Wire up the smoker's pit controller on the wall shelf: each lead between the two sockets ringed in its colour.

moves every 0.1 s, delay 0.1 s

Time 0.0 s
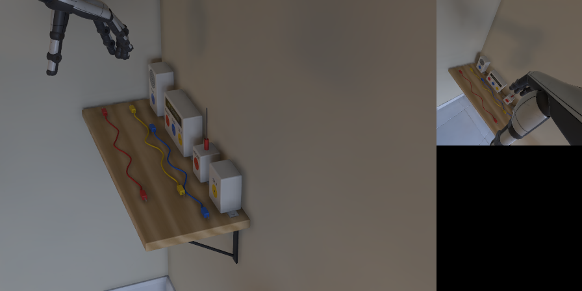C531 R427665632501600500575500566136t521485675i530648677m506649678r482650673l460647646e302610605

hold
Ri499500500m500498500
Ri497500500m500473498r500485502l500497502
Ri494500500m501437479r501441491l502469509
Ri493500499m502425446r502418458l509424494
Rm503449441r503434425l510416453
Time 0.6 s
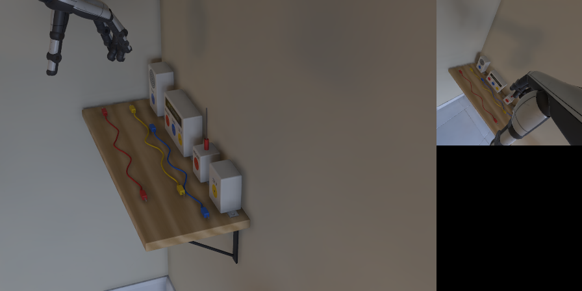C531 R426665632501600500575500566116t521484675i525648677m506596664r483603668l462622654e302610605

Rm502481460r502473443l505453435
Rm501496486r501495474l502490452
R500500500m500499491l500500485
Rr501500497l501500497
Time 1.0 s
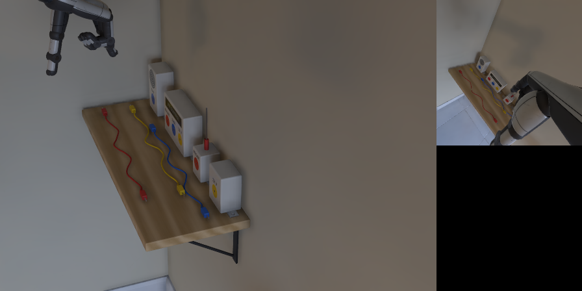C531 R426665632501600500575499566097t521484675i522643678m509562611r485556600l470555589e302610605

R499501500r501500497l501500497
R499505500r500500497l500501496e500506500
R500511500r500500497l500500498e500513500
R500517500l500500499e500518500
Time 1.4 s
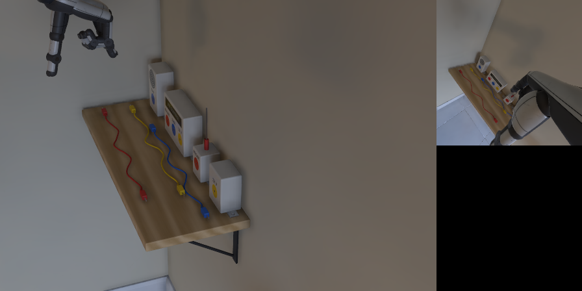C531 R426667632501600500575500566097t521484675i522643678m509562606r486556597l470555585e302613605

R500521500r500501498e500520500
R499525500e499521500
R499524500e499520500
R500522499e500520500
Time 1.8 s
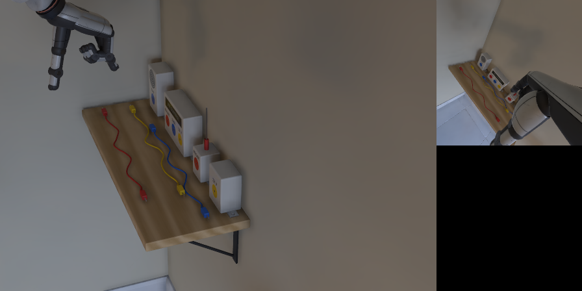C531 R426677632500600500575500566097t521484675i522643678m509562606r486557594l470555585e302622605

R500517499e500520500
R500518500e500520500
R500520500e500520500
R500521500e500520500
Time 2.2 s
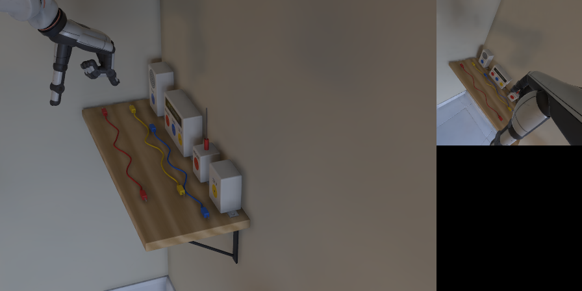C531 R427686632501600500575500566097t521484675i522643678m509562606r486557594l470555585e302631605

R499519500e500520500
R499519500e500520500
R500519500e500520500
R500519500e500520500
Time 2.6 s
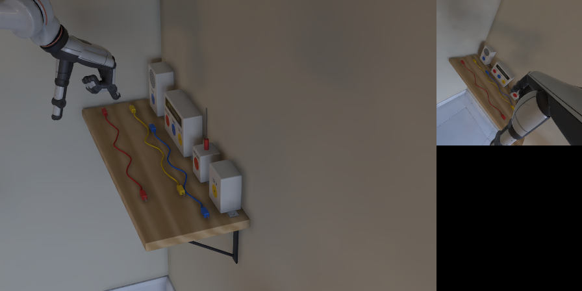C531 R426694632500600500575500566097t521484675i522643678m509562606r486557594l470555585e302638605

R499520500e500521500
R499519499e500521500
R500520499e500521500
R500521500e500521500
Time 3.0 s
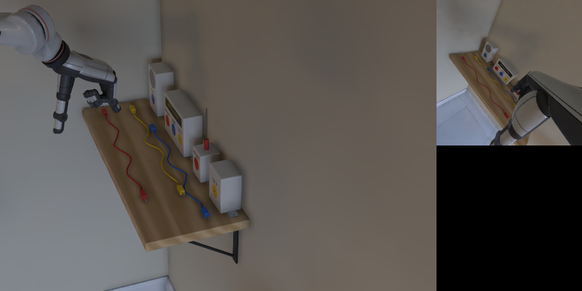C531 R426704632501600500575500566097t521484675i522643678m509562606r486557594l470555585e302649605

R500518500e500521500
R500512500e500520500
R499507500e500512500
R499502500
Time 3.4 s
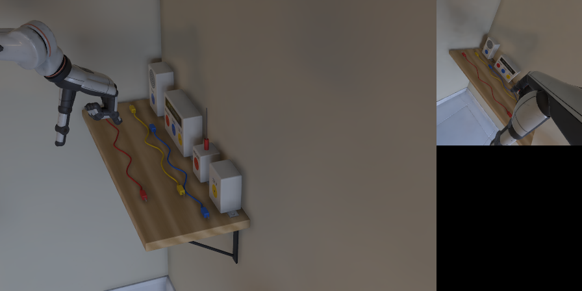C531 R427711632501600500575499566097t521484675i522643678m509562606r486557594l470555585e302657605

hold
hold
hold
hold
B503499500
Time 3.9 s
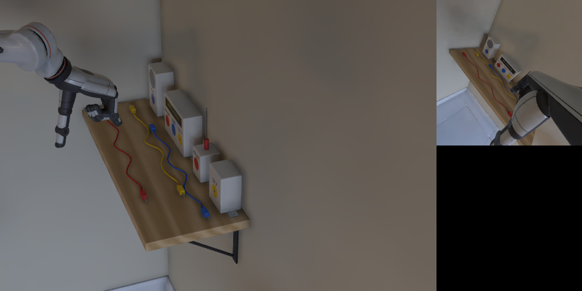C531 R426711632501600500575500566097t521484675i522643678m509562606r486557594l470555585e302657605

B514495500
B529490500
B541485500
B544484500
